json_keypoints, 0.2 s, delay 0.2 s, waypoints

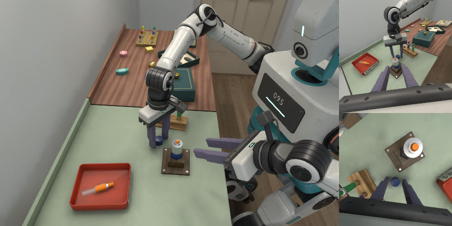R 514 -81 16, 0 0 -100, 87 50 0, 50. L 430 98 158, 40 -71 -57, -87 -49 0, 42. Base. Camera 646 463 654, -22 -71 -67, -96 27 3
{"right": {"points": [513.8, -81.1, 136.5, 483.4, -98.7, 16.5, 544.2, -63.7, 16.5]}, "left": {"points": [381.4, 183.9, 227.2, 402.8, 83.1, 158.4, 456.8, 113.7, 158.4]}, "base": [0.0, 0.0, 0.000]}

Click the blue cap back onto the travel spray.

{"right": {"points": [514.2, -82.4, 135.9, 499.0, -90.4, 15.9, 528.8, -73.5, 15.9]}, "left": {"points": [382.2, 183.2, 229.0, 403.0, 83.3, 158.7, 457.0, 113.8, 158.7]}, "base": [-0.7, 0.0, 0.000]}
